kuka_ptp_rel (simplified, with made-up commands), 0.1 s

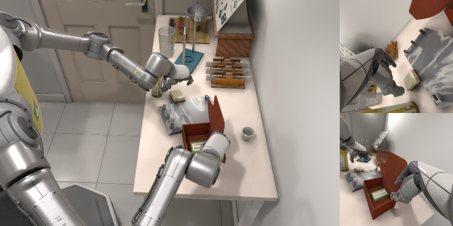R joints 21 66 -25 117 74 -38 21, 619 -276 176, 9 48 -87, 88 38 30, 14, tips 15 29 134, 16 72 136, 7 47 80, -11 43 71. L joints 52 27 -61 99 14 -97 55, 686 101 109, 6 38 -92, -100 9 -2, 47, tips 12 -8 133, 16 -94 135, 7 -47 81, -11 -43 71. Torso joints 799. Base. Camera 262 -780 1011, 27 61 -74, 92 -39 0

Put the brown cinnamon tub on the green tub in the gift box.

R: GRIP(13.9)
L: PTP_REL {A1 -0.35, A2 -0.12, A3 -0.27, A4 -0.60, A5 -0.38, A6 0.71, A7 0.10}
L: GRIP(45.1)
L: SET_thumb({thumb_x 0.6, thumb_y -2.1, thumb_z 0.1})
L: SET_index({index_x 0.0, index_y 1.2, index_z 0.0})
